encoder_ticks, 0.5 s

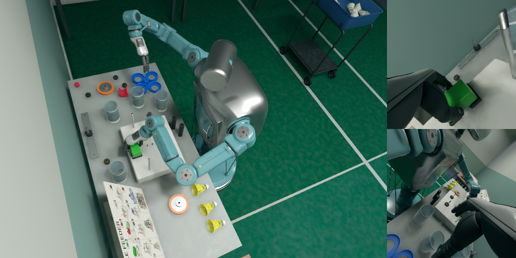R joints 45 74 6 110 124 -110 -48, 362 -369 301, 1 0 -100, 0 100 0, 96, tips 15 -12 123, 21 106 124, 4 106 125. L joints 80 13 -76 103 32 -97 78, 536 -4 109, 0 1 -100, -100 1 0, 39, tips 15 -19 124, 21 -73 125, 4 -74 125. Torso joints 194. Base. Camera 657 614 1330, -31 -42 -85, -91 40 13
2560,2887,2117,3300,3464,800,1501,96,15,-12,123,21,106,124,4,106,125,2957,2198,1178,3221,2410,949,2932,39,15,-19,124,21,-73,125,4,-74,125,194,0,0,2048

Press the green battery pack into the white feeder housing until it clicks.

2559,2888,2118,3301,3464,800,1501,96,15,-12,123,21,106,124,4,106,125,2946,2197,1170,3213,2398,960,2932,25,17,-45,117,20,-55,120,4,-64,122,194,0,0,2048
